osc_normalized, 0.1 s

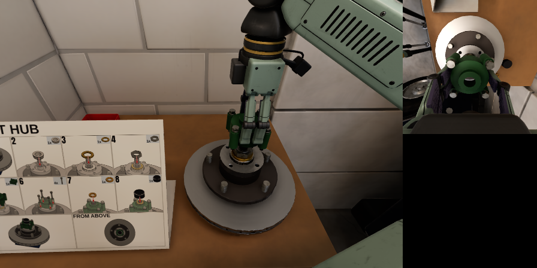R 568 -72 243, 0 0 -100, 100 8 0, 71. Base. Camera 241 6 488, 76 5 -65, 7 -100 0

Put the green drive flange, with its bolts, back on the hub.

[0.001, -0.002, -0.045, 0.000, 0.000, 0.000, 0.05, 0.000, 0.000, 0.000]
